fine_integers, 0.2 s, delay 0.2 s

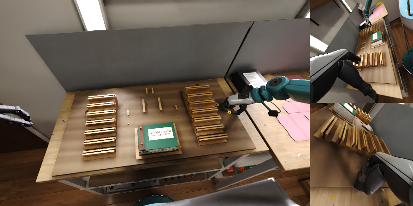R 441 -447 810, 0 0 -100, 56 83 0, 5, tips 17 32 106, 18 60 107, 6 44 74. L 361 331 1055, 0 0 -100, -49 87 0, 96, tips 15 12 123, 21 -106 124, 4 -106 125. Base. Head -12 52. Camera 133 -15 1382, 60 -13 -79, -20 -98 0
44056,-44746,80961,-9254,-30011,-22,506,1742,3181,10624,1812,6010,10743,629,4364,7417,36118,33052,105489,-8005,30362,-4,9600,1523,1199,12310,2117,-10568,12423,411,-10621,12529,0,0,0,-2063,9068

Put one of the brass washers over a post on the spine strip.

43953,-44099,83487,-9226,-29995,39,111,1842,3481,10524,1912,5710,10643,635,4373,6895,36124,33025,105518,-8006,30359,2,9600,1523,1199,12310,2117,-10568,12423,411,-10622,12529,1,9,0,-2081,9062
